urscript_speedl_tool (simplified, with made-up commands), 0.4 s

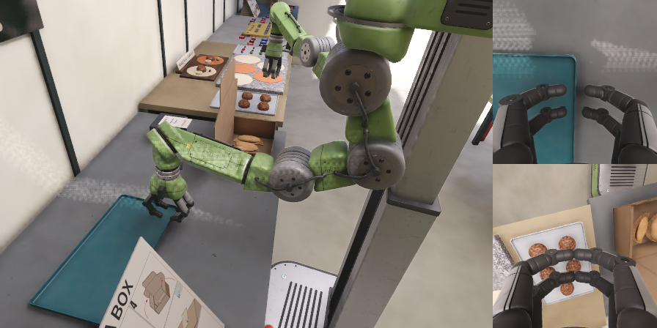R 138 504 1349, -4 99 -13, -34 -14 -93, 0, tips 19 -7 130, 18 6 131, -18 6 130, -18 -7 130. L -175 662 658, -5 100 2, 97 6 -23, 22, tips 18 19 130, 18 -19 131, -18 -19 131, -18 19 131. Base. Camera 697, 4 58 81, 100 -7 0

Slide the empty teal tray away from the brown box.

right: speedl(in_tool([0.000, 0.000, 0.000, 0.00, 0.00, 0.00]), a=5)
right: rq_move(255)
right: set_thumb([0.000, 0.000, 0.000])
right: set_index([0.000, 0.000, 0.000])
right: set_middle([0.000, 0.000, 0.000])
right: set_ring([0.000, 0.000, 0.000])
left: speedl(in_tool([-0.001, 0.003, 0.065, 0.00, 0.00, 0.00]), a=5)
left: rq_move(226)
left: set_thumb([0.000, -0.010, -0.003])
left: set_index([0.000, 0.014, -0.007])
left: set_middle([0.000, 0.013, -0.007])
left: set_ring([0.000, -0.015, -0.006])
set_base([0.000, 0.000, 0.000])
